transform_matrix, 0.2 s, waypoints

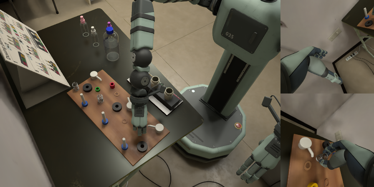R 575 -53 43, 0 -1 -100, 71 70 -1, 19, tips 13 23 104, 20 54 105, 5 55 105, -8 34 55. L 486 282 215, 0 0 -100, -100 0 0, 81, tips 13 10 103, 18 -89 104, 3 -89 105, -11 -90 102. Base. Camera 845 209 827, -39 -40 -83, -73 69 1
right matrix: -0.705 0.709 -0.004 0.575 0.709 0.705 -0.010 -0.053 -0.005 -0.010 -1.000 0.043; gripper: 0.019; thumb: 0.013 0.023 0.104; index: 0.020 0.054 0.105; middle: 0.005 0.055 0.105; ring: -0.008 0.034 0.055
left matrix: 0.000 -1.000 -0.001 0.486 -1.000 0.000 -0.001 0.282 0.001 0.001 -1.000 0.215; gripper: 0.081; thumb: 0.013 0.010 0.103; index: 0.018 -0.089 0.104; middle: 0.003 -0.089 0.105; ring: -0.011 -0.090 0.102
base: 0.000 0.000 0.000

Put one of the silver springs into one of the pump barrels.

right matrix: -0.705 0.709 -0.004 0.575 0.709 0.705 -0.010 -0.053 -0.004 -0.010 -1.000 0.050; gripper: 0.004; thumb: 0.013 0.027 0.104; index: 0.020 0.053 0.104; middle: 0.005 0.053 0.104; ring: -0.009 0.034 0.052
left matrix: 0.000 -1.000 0.000 0.486 -1.000 0.000 0.000 0.282 0.000 0.000 -1.000 0.216
